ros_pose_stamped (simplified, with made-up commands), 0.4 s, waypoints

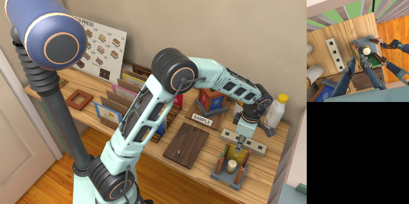R 527 135 978, 1 -1 -100, -66 -75 0, 20. Base. Camera 117 -354 1846, 9 67 -73, 98 -17 -3
pose: {position: {x: 0.5265, y: 0.1347, z: 0.9775}, orientation: {x: 0.936, y: -0.352, z: 0.004, w: 0.003}}
gripper: {position: 0.0203}
base: {forward: 0.0000, left: 0.0000, turn_left: 0.000}

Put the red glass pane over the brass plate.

pose: {position: {x: 0.5104, y: 0.1726, z: 1.0613}, orientation: {x: 0.934, y: -0.358, z: 0.000, w: 0.003}}
gripper: {position: 0.0260}
base: {forward: 0.0008, left: 0.0002, turn_left: 0.000}
